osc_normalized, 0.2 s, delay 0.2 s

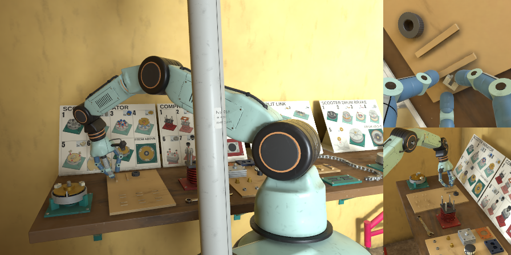R 572 271 35, 11 -30 -95, -30 90 -31, 23, tips 0 -20 147, 17 10 147, -18 10 147. Base. Camera -444 421 411, 88 -42 -20, -43 -90 1

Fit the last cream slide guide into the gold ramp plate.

[0.001, 0.000, -0.008, 0.000, 0.000, 0.000, 0.67, 0.000, 0.000, 0.000, 0.000, 0.000, 0.000, 0.000, 0.000, 0.000, 0.000, 0.000, 0.000]
